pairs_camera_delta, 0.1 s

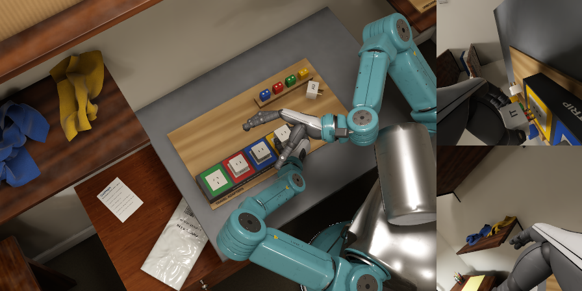R 102 -1 1181, -77 63 11, -57 -75 33, 96, tips 15 -12 123, 21 106 124, 4 106 125. L 203 -26 1591, -42 -49 76, -86 49 -16, 38, tips 15 -20 124, 21 -73 125, 4 -73 125. Base. Camera 2421, -4 -38 -92

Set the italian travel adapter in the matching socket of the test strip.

R: position x=+0 y=+0 z=+0 | L: position x=-1 y=+2 z=+3 rotation rx=+1.1 ry=-0.3 rz=+0.1 grip=-15 thumb thumb_x=+2 thumb_y=-26 thumb_z=-7 index index_x=-1 index_y=+17 index_z=-5 middle middle_x=+0 middle_y=+10 middle_z=-3 | base forward=+0 left=+0 turn_left=+0.0
